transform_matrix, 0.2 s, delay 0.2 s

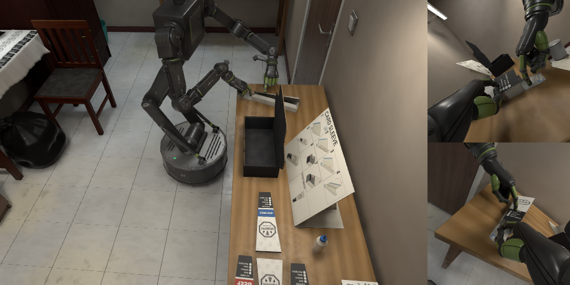R 362 -38 808, 3 3 -100, 99 15 3, 0, tips 33 78 94, 29 105 122, 5 40 64, -10 37 59, -22 37 54. L 503 42 823, 7 -45 -89, -16 88 -46, 0, tips 33 -78 95, 29 -110 121, 5 -40 64, -10 -38 59, -22 -38 54. Base. Camera 666 -1369 1901, -23 63 -74, 95 31 -3
right matrix: -0.154 0.988 0.026 0.362 0.988 0.153 0.032 -0.038 0.028 0.030 -0.999 0.808; gripper: 0.000; thumb: 0.033 0.078 0.094; index: 0.029 0.105 0.122; middle: 0.005 0.040 0.064; ring: -0.010 0.037 0.059; little: -0.022 0.037 0.054
left matrix: -0.985 -0.157 0.070 0.503 -0.171 0.875 -0.452 0.042 0.010 -0.458 -0.889 0.823; gripper: 0.000; thumb: 0.033 -0.078 0.095; index: 0.029 -0.110 0.121; middle: 0.005 -0.040 0.064; ring: -0.010 -0.038 0.059; little: -0.022 -0.038 0.054
base: 0.000 0.000 0.000

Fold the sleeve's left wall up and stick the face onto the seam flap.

right matrix: -0.153 0.988 -0.036 0.357 0.988 0.153 0.004 -0.041 0.009 -0.035 -0.999 0.794; thumb: 0.033 0.078 0.095; index: 0.026 0.091 0.126; middle: 0.005 0.040 0.063; ring: -0.010 0.038 0.059; little: -0.022 0.038 0.054
left matrix: -0.985 -0.158 0.071 0.503 -0.173 0.876 -0.451 0.042 0.009 -0.456 -0.890 0.815; index: 0.028 -0.110 0.122
